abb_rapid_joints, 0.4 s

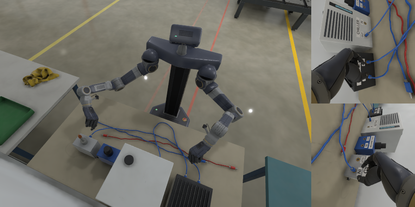R joints 46 67 -29 57 73 -82 -103, 657 -396 119, 65 -12 -75, 20 98 2, 16, tips 15 25 124, 16 69 125, 6 43 73, -10 40 64, -22 39 59. L joints 57 76 -62 85 74 -68 -47, 610 302 138, 44 27 -86, -54 84 -1, 16, tips 15 -25 124, 15 -69 126, 6 -43 74, -10 -40 66, -21 -39 60. Torso joints 465. Base. Camera 945 148 1058, -55 -19 -81, -37 93 4
T_ROB_R: MoveAbsJ [46.2,66.7,-29.2,57.1,73.1,-82.4,-103.5], vmax, fine, tool0;
T_ROB_R: g_MoveTo 15.9;
T_ROB_R: Set_thumb [15.2,24.9,124.5];
T_ROB_R: Set_index [15.6,68.6,125.3];
T_ROB_R: Set_middle [6.2,43.0,72.7];
T_ROB_R: Set_ring [-10.1,40.3,63.6];
T_ROB_R: Set_little [-21.7,39.3,59.2];
T_ROB_L: MoveAbsJ [56.9,76.5,-61.8,85.4,74.3,-68.5,-46.7], vmax, fine, tool0;
T_ROB_L: g_MoveTo 15.5;
T_ROB_L: Set_thumb [14.9,-25.4,124.5];
T_ROB_L: Set_index [15.0,-68.8,125.5];
T_ROB_L: Set_middle [6.3,-43.0,74.0];
T_ROB_L: Set_ring [-9.9,-40.4,66.0];
T_ROB_L: Set_little [-21.3,-39.0,59.7];
Set_torso [464.7];
Set_base [0.0,0.0,0.0];

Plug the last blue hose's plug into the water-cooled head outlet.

T_ROB_R: MoveAbsJ [50.5,66.6,-32.0,66.8,66.9,-83.4,-81.5], vmax, fine, tool0;
T_ROB_R: g_MoveTo 15.4;
T_ROB_R: Set_thumb [15.3,25.2,124.8];
T_ROB_R: Set_index [15.5,68.2,125.3];
T_ROB_R: Set_middle [6.1,43.9,74.3];
T_ROB_R: Set_ring [-10.1,40.3,65.6];
T_ROB_R: Set_little [-21.4,39.5,59.7];
T_ROB_L: MoveAbsJ [58.9,78.3,-64.7,91.5,65.4,-70.4,-26.8], vmax, fine, tool0;
T_ROB_L: g_MoveTo 15.6;
T_ROB_L: Set_thumb [14.8,-25.5,124.4];
T_ROB_L: Set_index [14.5,-68.6,125.3];
T_ROB_L: Set_middle [6.2,-43.1,74.0];
T_ROB_L: Set_ring [-9.9,-40.5,65.7];
T_ROB_L: Set_little [-21.0,-38.9,59.7];
